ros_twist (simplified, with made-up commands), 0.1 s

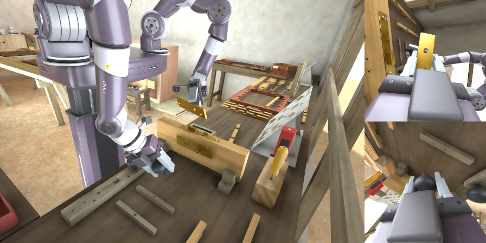R 373 -125 104, 38 45 -81, -77 -33 -55, 49. L 348 74 250, 45 -87 -19, -19 -30 93, 41. Base. Camera 655 -482 504, -48 75 -45, 82 56 7

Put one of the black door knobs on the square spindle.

right_twist: {linear: {x: 0.070, y: 0.080, z: 0.015}, angular: {x: 0.36, y: -0.41, z: 0.48}}
right_gripper: {position: 0.039}
left_twist: {linear: {x: 0.033, y: 0.139, z: -0.108}, angular: {x: -0.43, y: 0.16, z: 0.49}}
left_gripper: {position: 0.031}
cmd_vel: {linear: {x: 0.000, y: 0.000}, angular: {z: 0.00}}
